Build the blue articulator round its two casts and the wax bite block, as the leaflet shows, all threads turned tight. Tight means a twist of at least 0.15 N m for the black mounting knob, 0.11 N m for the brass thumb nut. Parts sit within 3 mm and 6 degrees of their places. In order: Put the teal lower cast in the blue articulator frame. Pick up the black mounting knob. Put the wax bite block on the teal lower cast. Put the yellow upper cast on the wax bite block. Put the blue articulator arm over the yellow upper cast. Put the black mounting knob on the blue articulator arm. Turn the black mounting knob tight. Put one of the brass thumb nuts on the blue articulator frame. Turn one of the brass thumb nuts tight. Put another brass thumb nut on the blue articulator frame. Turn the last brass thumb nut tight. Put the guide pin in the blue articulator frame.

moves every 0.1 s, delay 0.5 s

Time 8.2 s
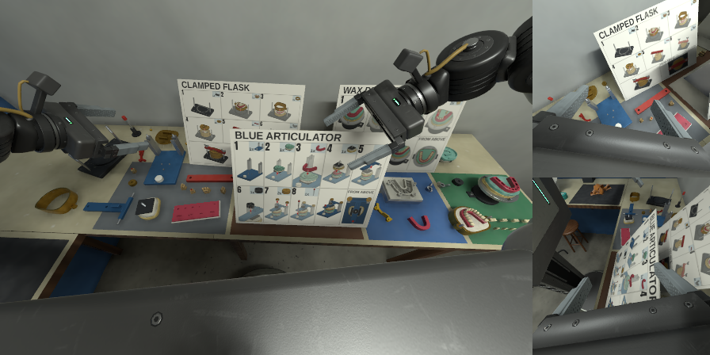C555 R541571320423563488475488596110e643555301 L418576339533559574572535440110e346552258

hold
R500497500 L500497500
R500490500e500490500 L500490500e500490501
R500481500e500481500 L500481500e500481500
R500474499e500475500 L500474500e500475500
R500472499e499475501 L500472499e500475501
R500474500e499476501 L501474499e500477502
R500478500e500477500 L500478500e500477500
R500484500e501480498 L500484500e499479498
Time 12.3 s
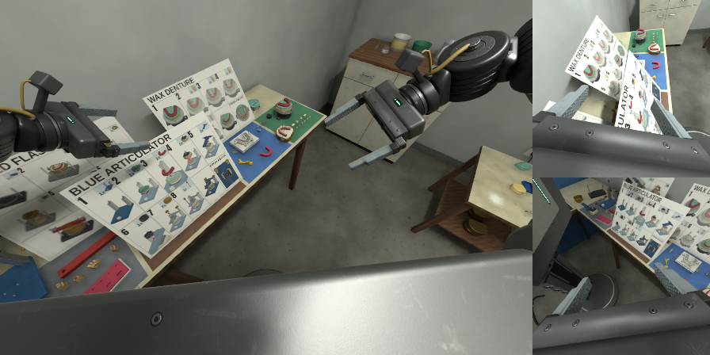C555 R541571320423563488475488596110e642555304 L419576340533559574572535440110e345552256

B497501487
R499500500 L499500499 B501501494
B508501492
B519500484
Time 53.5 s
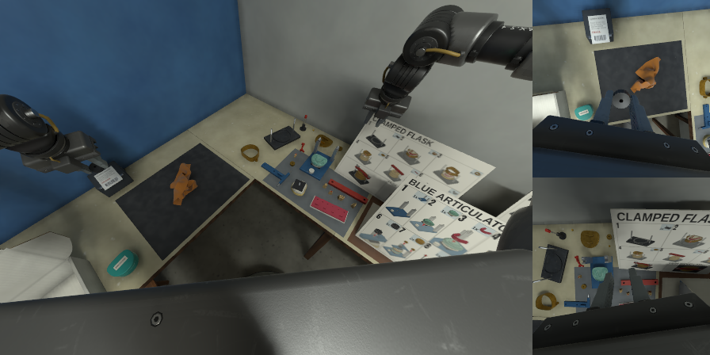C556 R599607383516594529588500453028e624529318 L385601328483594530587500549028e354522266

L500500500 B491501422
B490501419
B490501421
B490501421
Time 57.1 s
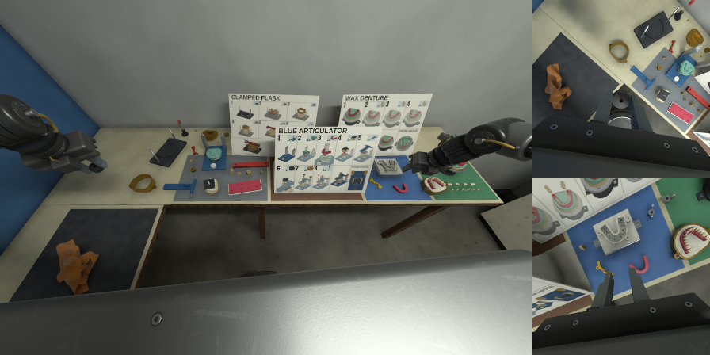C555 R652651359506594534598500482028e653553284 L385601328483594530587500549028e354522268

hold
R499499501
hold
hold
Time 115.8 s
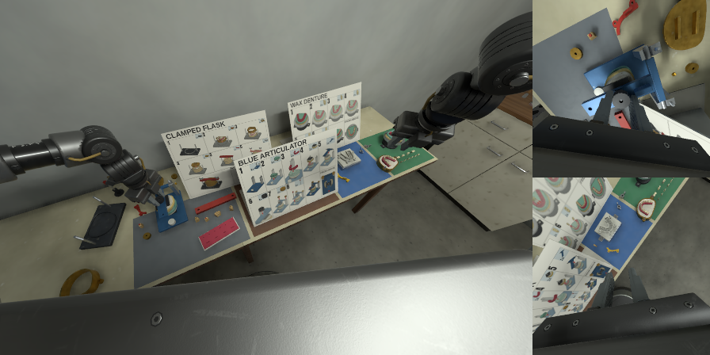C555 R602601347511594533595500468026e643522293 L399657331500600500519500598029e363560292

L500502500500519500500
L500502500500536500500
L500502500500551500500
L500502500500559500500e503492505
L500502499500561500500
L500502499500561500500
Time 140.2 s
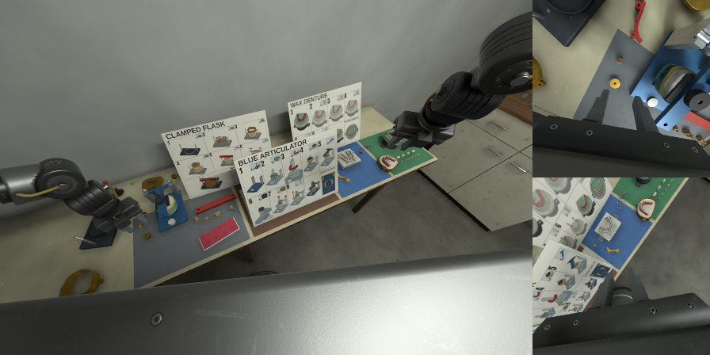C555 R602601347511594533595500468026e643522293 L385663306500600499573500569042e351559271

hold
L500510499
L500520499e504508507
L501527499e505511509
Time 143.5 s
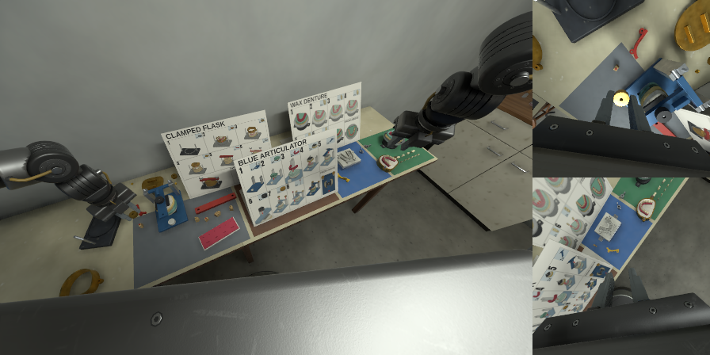C555 R602601347511594533595500468026e643522293 L382653317500600500550500587025e352555274

L497506526500486501500
L498511518501490500500
L499510508
L499504503501498500500
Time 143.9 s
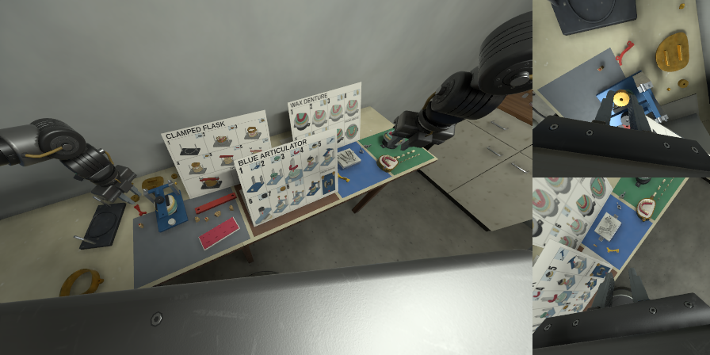C555 R602600347511594533595500468026e643522293 L381649331501600500526500597025e356553283

hold
hold
hold
L501505500
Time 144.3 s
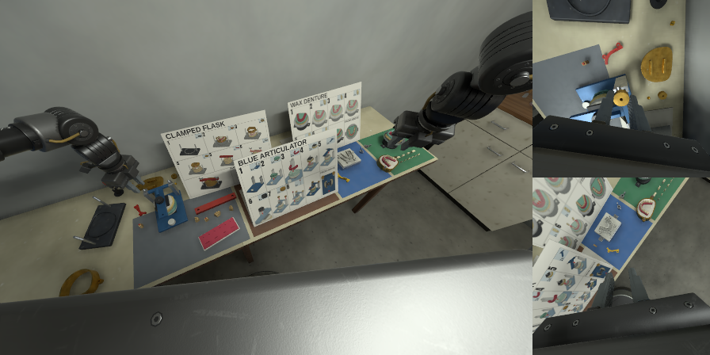C556 R602601347511594533595500468026e643522292 L380651342500600499505501600025e362555290

L500511500
L500513500e503505504
L500511500e503501504
Le502500503
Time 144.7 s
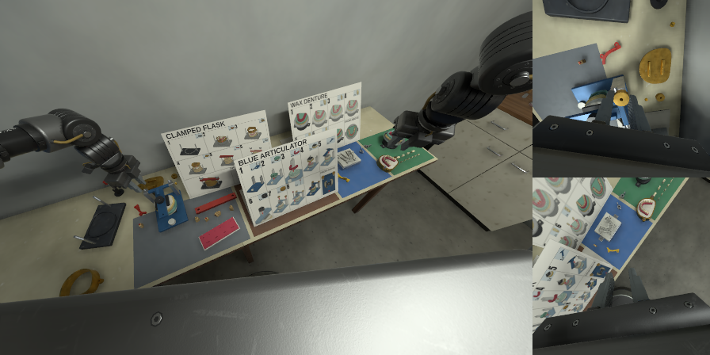C555 R602600347511594533595500468026e643522293 L380652343500600500503500600025e362556291

L500502500
hold
hold
hold
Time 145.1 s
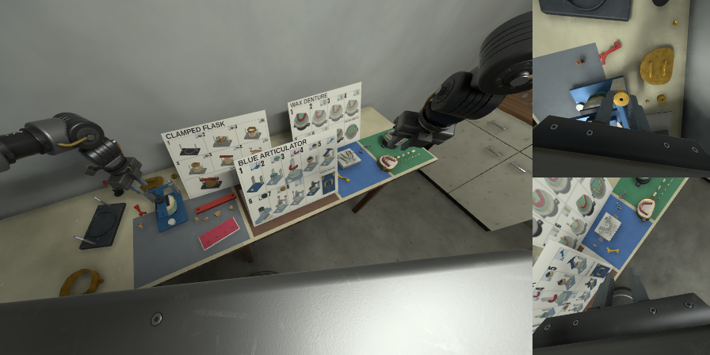C555 R602601347511594533595500468026e643522293 L380655343500600500503500600025e363558292

L500501500500523500500
L500500499500546500500
L500500499500559500500
L500500499500559500500
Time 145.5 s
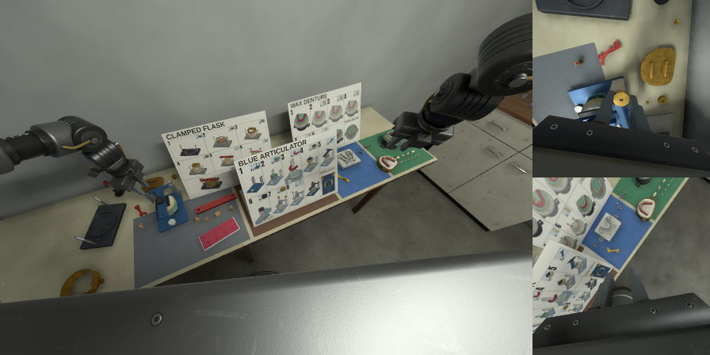C555 R602601347511594533595500468026e643522293 L380657343500600500503500600025e363558292

L500500499500560500500
L500500499500560500500e503488505
Re500500499 L500500500500560500500e503492504
L500500500500559500500
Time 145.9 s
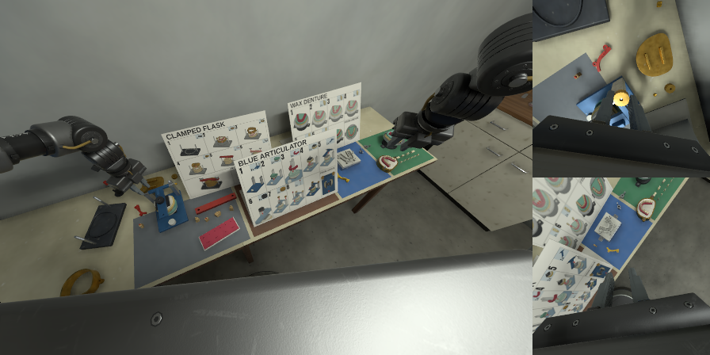C555 R602601347511594533595500468026e643522293 L380657343500600500541500591025e364557293

L500500500500559500500e500500500
L500500500500560500500
L500500500500560500500e499502500
L500500500500560500500
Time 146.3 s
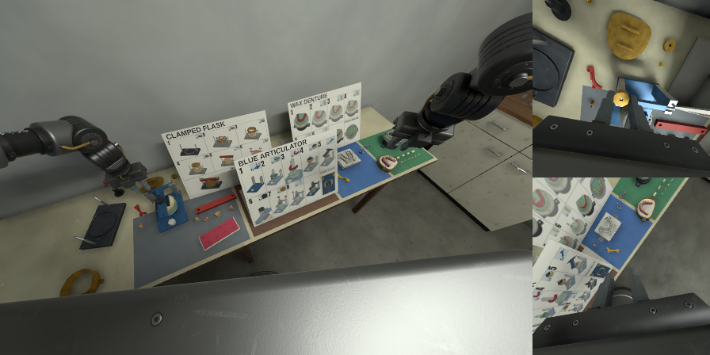C555 R602601347511594533595500468026e643522293 L380657343500600500595500531025e365553294

L500500500500559500500e500501500
Re500499500 L500500500500560500500e500502500
L500500500500560500500
L500501500500557500510
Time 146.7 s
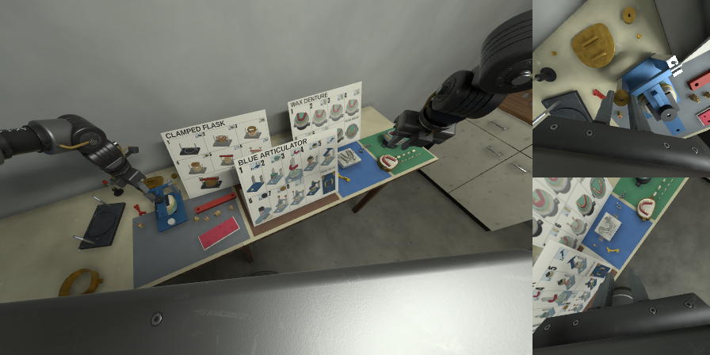C555 R602600347511594533595500468026e643522292 L380656343500600500587500451025e365551294

L500501500500537500509
hold
hold
L500499500500496500500
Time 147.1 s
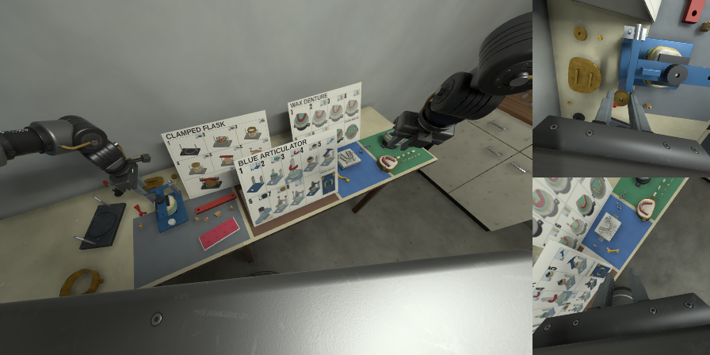C555 R602601347511594533595500468026e643522293 L380657343500600500524500403025e365552294

L500499500500478500500
L500500500500458500500
L500500499500445500500
L500500499500443500500
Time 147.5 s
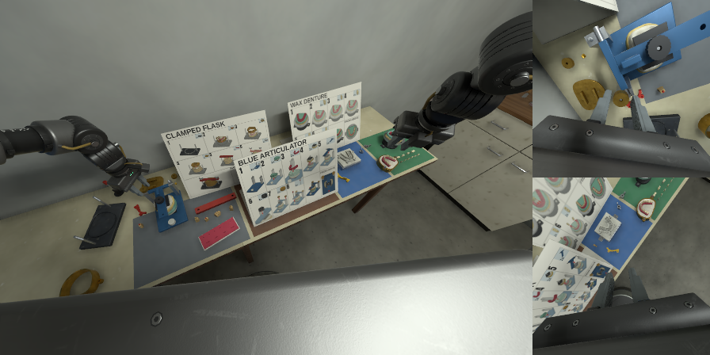C555 R602601347511594533595500468026e643522293 L380657343500600500481500402034e366551295

L500500499500442500500
L500500500500443500500
L501500500500442500500e499505498
L501499500500443500500
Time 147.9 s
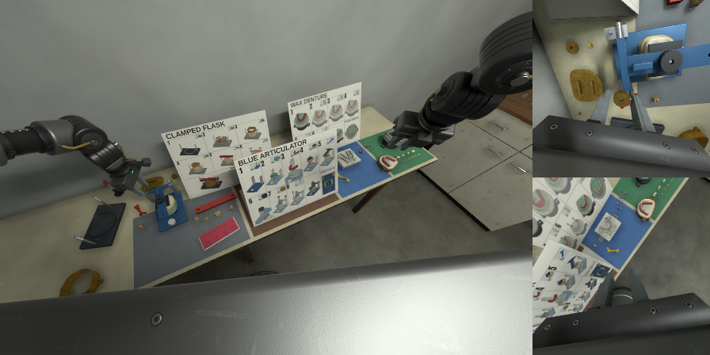C555 R602601347511594533595500468026e643522293 L380657343500600500518500402034e365552295

L501500500500443500500
L500500499500443500500
L500500500500443500500
L499500500500443500500
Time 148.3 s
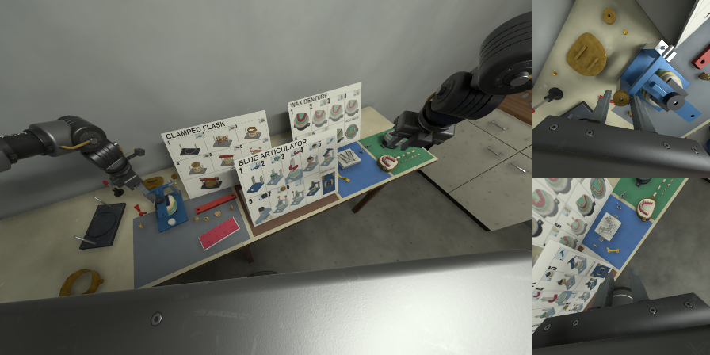C555 R602601347511594533595500468026e643522293 L380657343500600500583500444034e364556293

L500500500500443500500
L500500500500443500500
L500500500500443500500
L500500500500443500500e500506499
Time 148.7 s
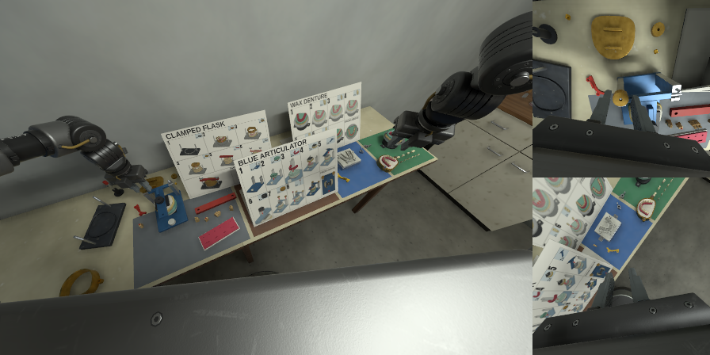C555 R602601347511594533595500468026e643522293 L380657343500600500598500520034e363559292

L500500500500443500500
L500500500500443500500
L500500500500443500500
L500499501500443500500e501499502
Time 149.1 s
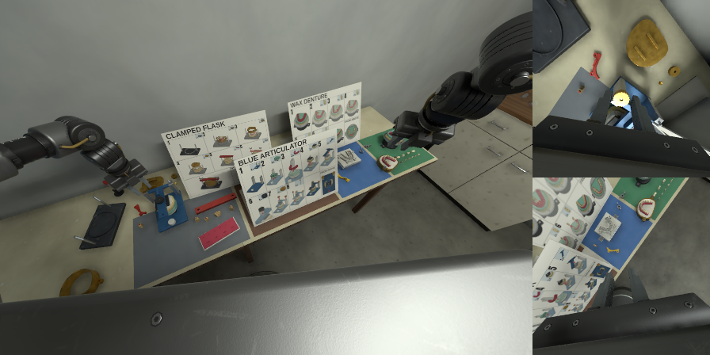C555 R602601347511594533595500468026e643522293 L380657343500600500554500584034e363563290

L500500500499443500500
L500499500500443500500e500499500
L500500499500443500500e500498501
L500500499500443500500
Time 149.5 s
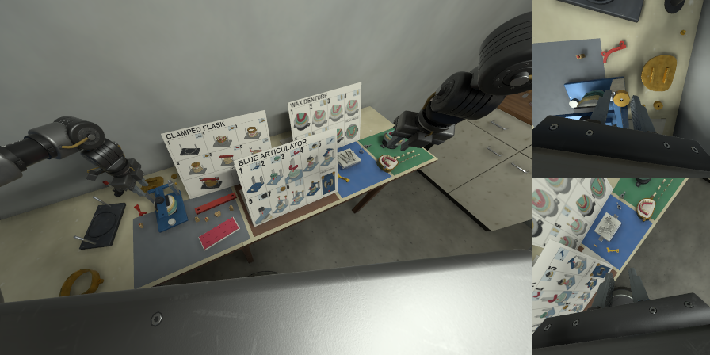C555 R602601347511594533595500468026e643522293 L380657343500600500479500598034e362566289

L500500500500443500500e500500499
L500500500500442500500e500499500
L500499500500443500500
L500500500500447500500
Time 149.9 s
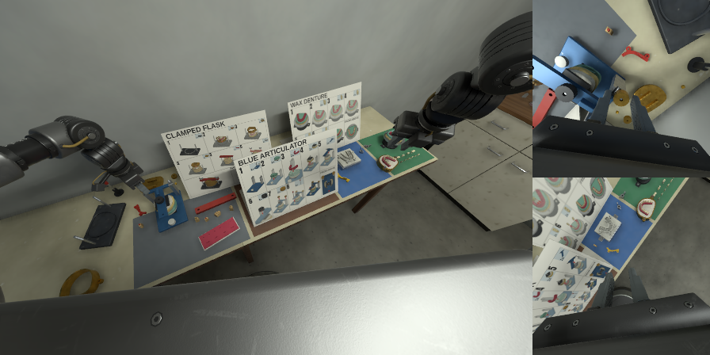C555 R602601347511594533595500468026e643522292 L380657343500600500415500553034e363566290

L500500500500465500500
hold
hold
L500500499500500500486
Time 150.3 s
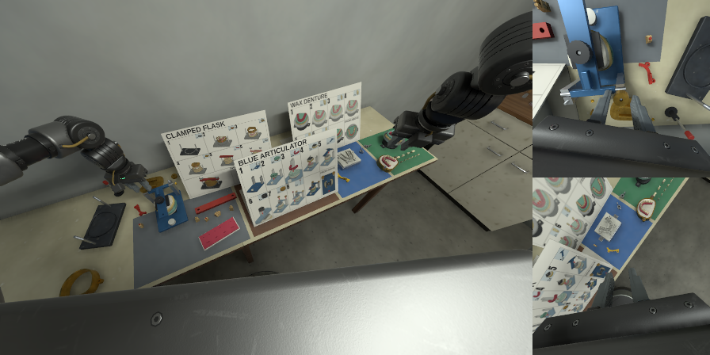C555 R602600347511594533595500468026e643522293 L380657343500600500403500477034e363566290

hold
L500500500
hold
hold
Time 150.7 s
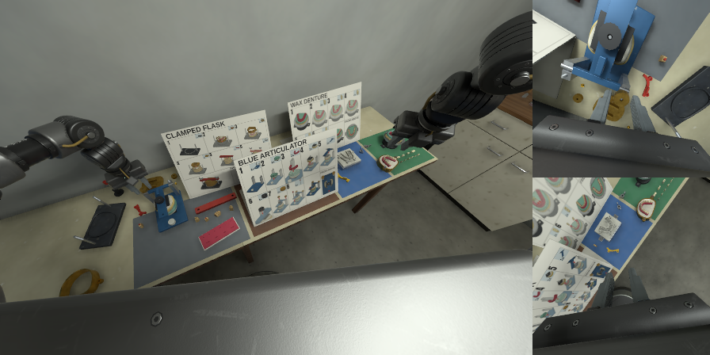C555 R602600347511594533595500468026e643522293 L380657343500600500420500440034e363567290

hold
L500500500500500500493
L500500500500500500504
hold
hold
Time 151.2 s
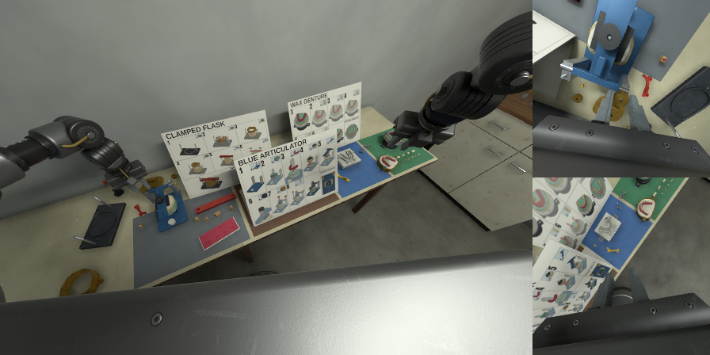C555 R602600347511594533595500468026e643522293 L380657343500600500420500440026e363567290

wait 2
L500500500500522500500
L500501500500544500500e500493501
L500501500500556500500
L500501500500557500500
L500501500500558500500
L500501500500558500500e500492502
L500501500500557500500
L501501500500557500500
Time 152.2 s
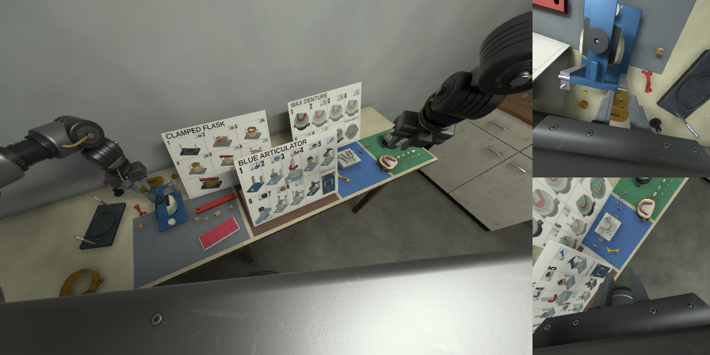C555 R602601347511594533595500468026e643522293 L380657343500600500407500464026e363566290

L501501500500558500500e501491503
L501501500500558500500
L501501500500558500500
L501501500499557500500
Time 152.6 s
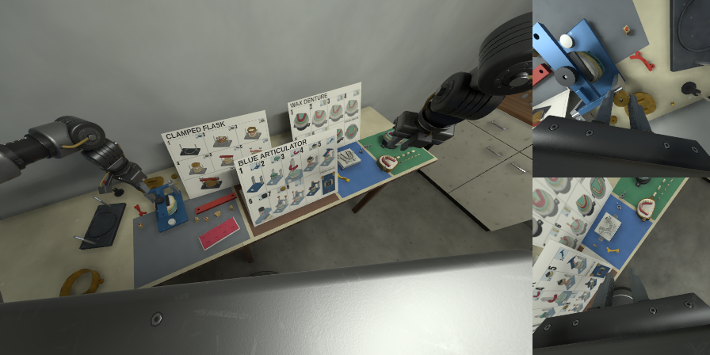C555 R602601347511594533595500468026e643522293 L380657343500600500409500541026e363563290

L501501500499557500500
L501501500500557500500e503489505
L501501500500557499500
L501501500500558500500
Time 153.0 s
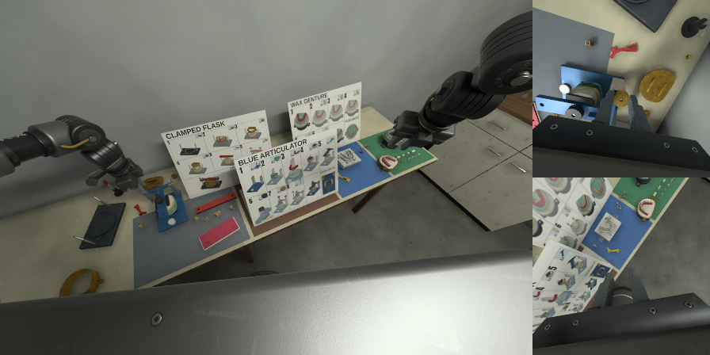C555 R602600347511594533595500468026e643522293 L380656343500600500466500594026e363560292

L501501499500558500500
L501501499500557500500
L501501499500557500500
L501501499500557500500e501496502
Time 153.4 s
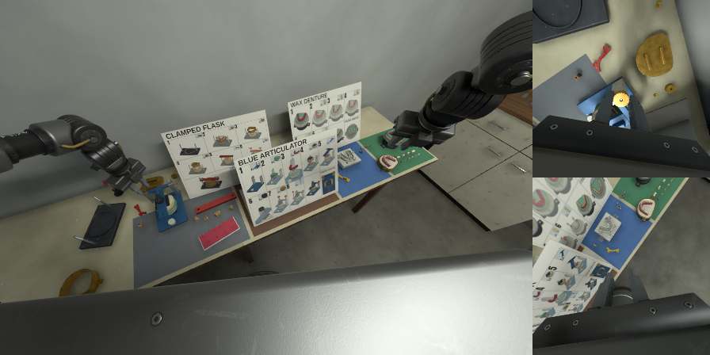C555 R602600347511594533595500468026e643522293 L380657343500600500543500591026e364557293

Re500500500 L501501499499558500500e501501501
L500501499499558500500
Re500499500 L500501499499558500500e500502500
L500501499500557500500
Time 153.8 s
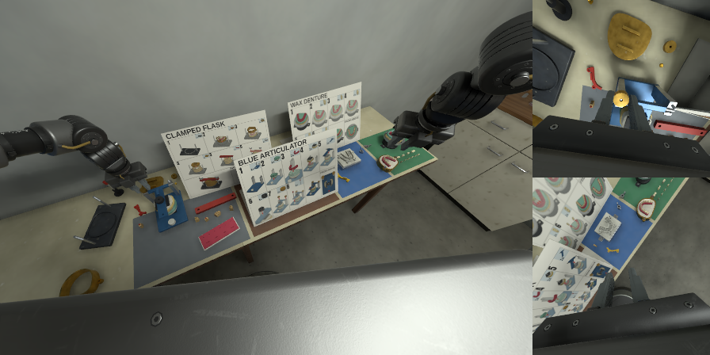C555 R602601347511594533595500468026e643522293 L380657343500600500594500533026e365553294

Re500500500 L500501500500557499500e500501500
Re500499500 L500501500499557500500e500501500
Re501504501 L500501500500558500500
L500501500500554500510
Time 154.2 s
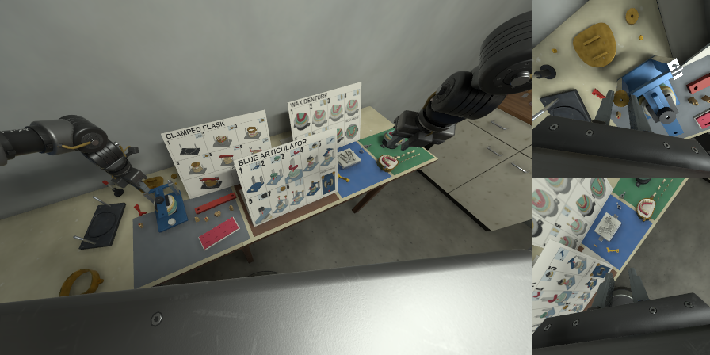C555 R602600347511594533595500468026e643522293 L380657343500600500590500456026e365552295

L500501500500535500508
L500501500500515500500
hold
hold
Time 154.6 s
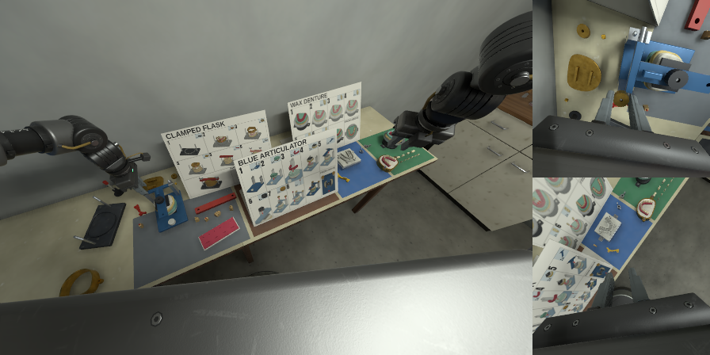C555 R602601347511594533595500468026e643522293 L380657343500600500532500405026e365552295

hold
L500499500500478500500
L500499500500456500500
L500500499499444500500
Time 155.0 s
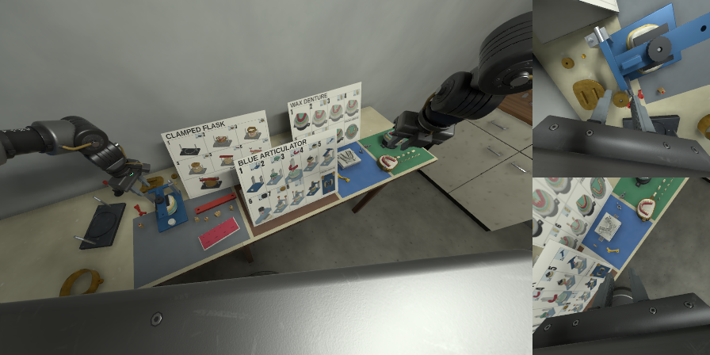C555 R602601347511594533595500468026e643523293 L380657343500600500481500402034e366551295

L500500499499442500500
L500500500500443500500
L500500500500443500500
L500500500500443500500
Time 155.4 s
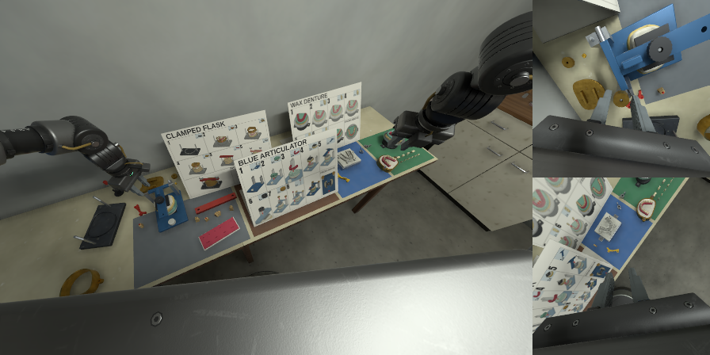C555 R602601347511594533595500468026e643523293 L380657343500600500490500401034e365551295

L500500500500443500500
L500500500500442501500e499505497
L500500500500442500500
L500499500500443500500
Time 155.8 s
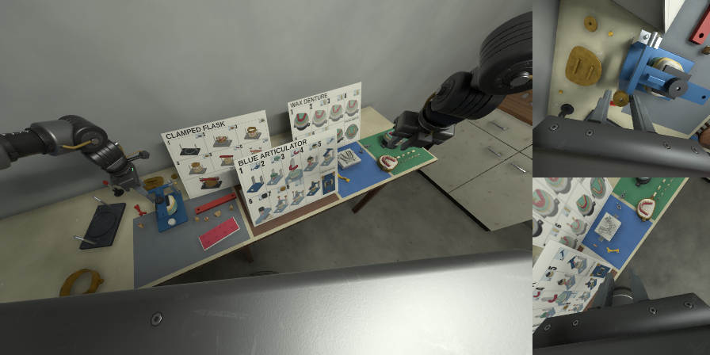C555 R602601347511594533595500468026e643523293 L380657343500600500563500422034e364555293

L500500500500443500500
L500500499500443500500
L500500500500443500500
L500500500500443500500
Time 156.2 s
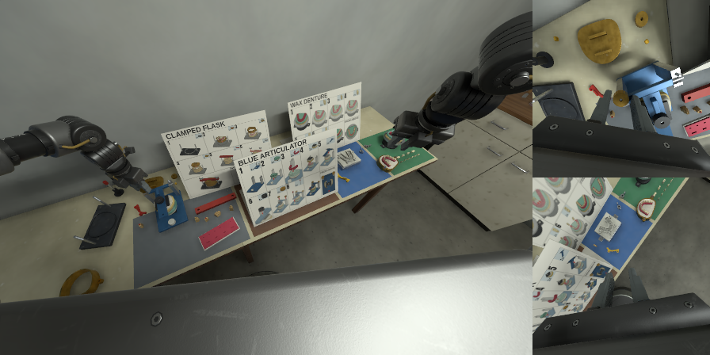C555 R602601347511594533595500468026e643523293 L380657343500600500600500490034e363559292

L500500500500443500500e500505499
L500500500500443500500
L500500500499443500500
L500500500499442500500e501505500
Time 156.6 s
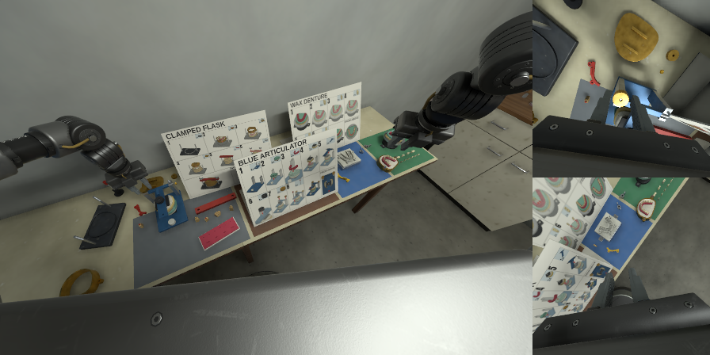C555 R602601347511594533595500468026e643523293 L380657343500600500576500564034e363562291

L500500500500442500500e500499501
L500500499500443500500
L500499500500443500500e500499500
L500499500500443500500e500498500
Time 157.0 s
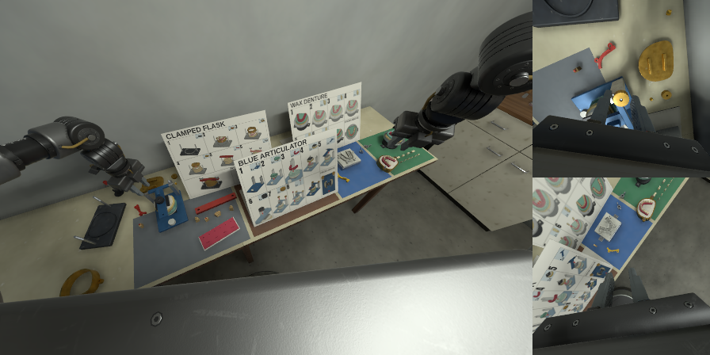C555 R602601347511594533595500468026e643523293 L380657343500600500509500600034e362565290

L500500500500443500500
L500500500500443500500e500501500
L500500500500443500500e500500500
L500500500500443500500
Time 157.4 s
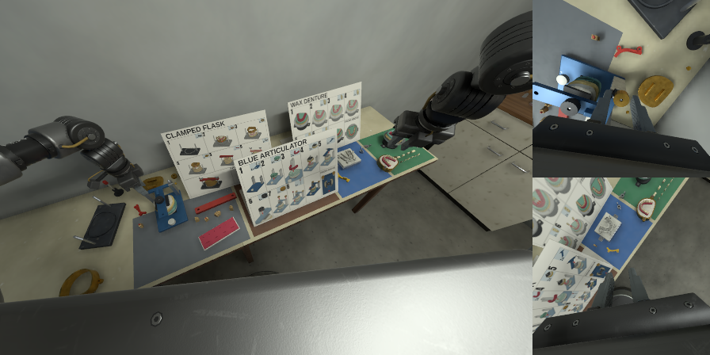C555 R602600347511594533595500468026e643523293 L380657343500600500435500576034e363566290

L500500500500446500500
L500500499500464500500
hold
hold
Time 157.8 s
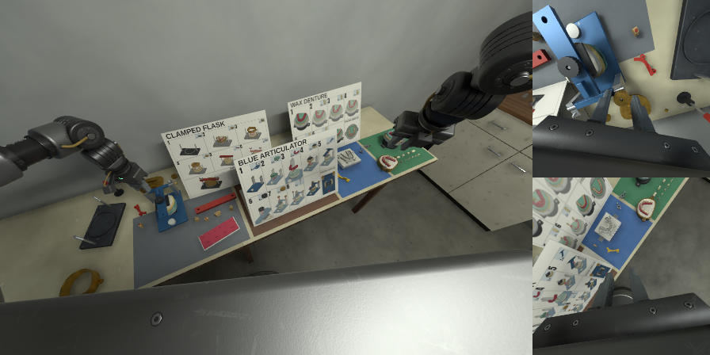C555 R602601347511594533595500468026e643523293 L380657343500600500400500506034e362566290

L500500500500500500487
hold
hold
hold
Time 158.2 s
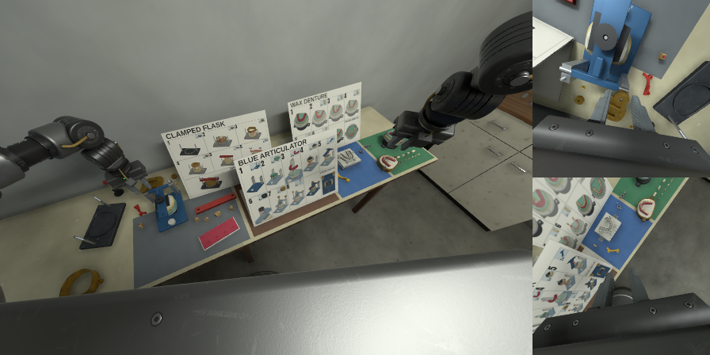C555 R602600347511594533595500468026e643523293 L380657343500600500419500442034e363567289

hold
hold
L500500500500500500494
hold
hold
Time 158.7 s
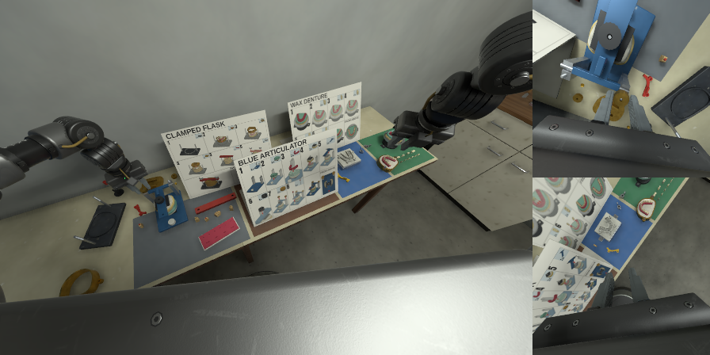C555 R602601347511594533595500468026e643523293 L380657343500600500420500440026e363568289

L500501500500522500500
L500501500500544500500e500491502
L500501500500556500500
L500501500500557500500
L500501500500557500500
L500501500500557500500
L500501500500558500500
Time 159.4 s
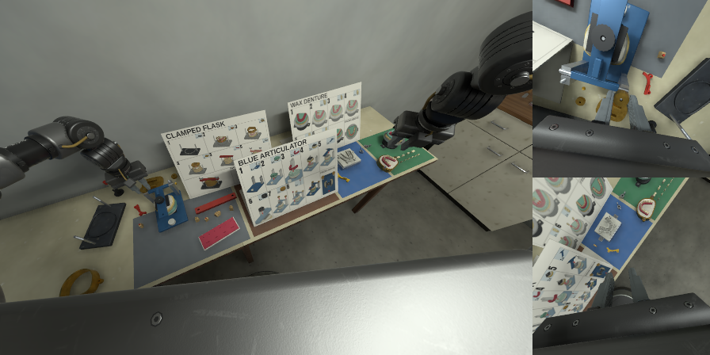C555 R602601347511594533595500468026e643523293 L380657343500600500410500456026e362567289

L500501500500558500500e501491503
L500501500500558500500
L500501500500557500500
L500501500500557500500
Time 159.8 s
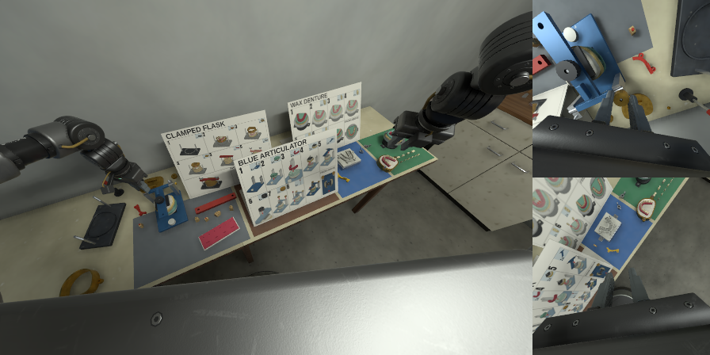C555 R602601347511594533595500468026e643523293 L380657343500600500405500532026e362564290

L500501500500557500500e502491503
L500501500500557500500
L500501500500558500500
L500501500500558500500
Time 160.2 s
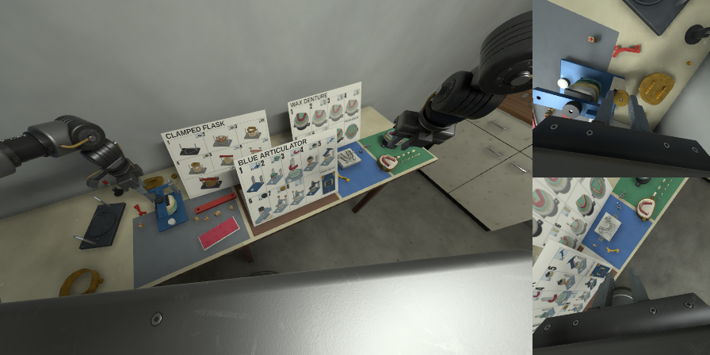C555 R602600347511594533595500468026e643523293 L380657343500600500457500590026e363561291

L500501500500557500500e503491504
L500501500500557500500
L500501500500556500500
L500501500500557500500
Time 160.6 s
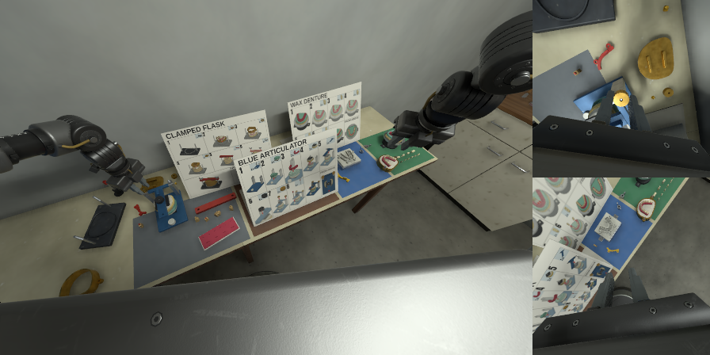C555 R602600347511594533595500468026e643523293 L380657343500600500534500594026e363558293

L500501500500558500500
Re500499500 L500501500500558500500e500498501
Re500500500 L500501500500557500500e499502498
L500501500500556500500
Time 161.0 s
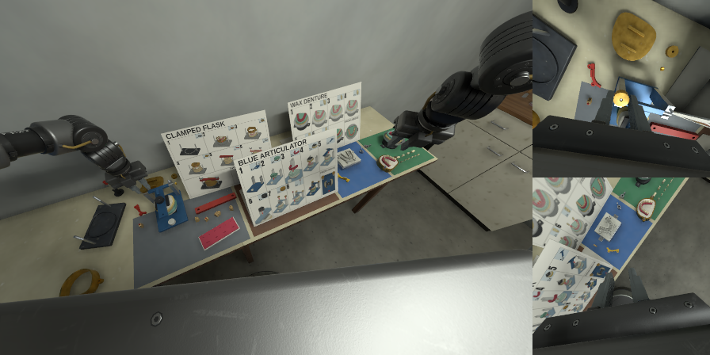C555 R602600347511594533595500468026e643523293 L380657343500600500591500542026e365554294

L500501500500557500500e500501500
L500501500500558499500
L500501500500558499500e498504499
L500501500500557500500
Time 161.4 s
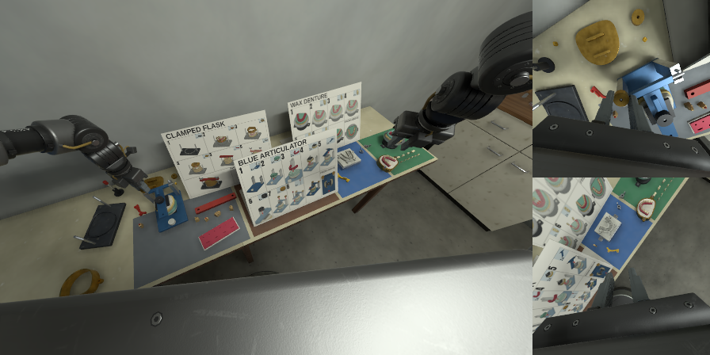C555 R602601347511594533595500468026e643523293 L380657343500600500593500464026e365552295

L500501500500553500510
L500501500500535500508
hold
L500500500500503500500
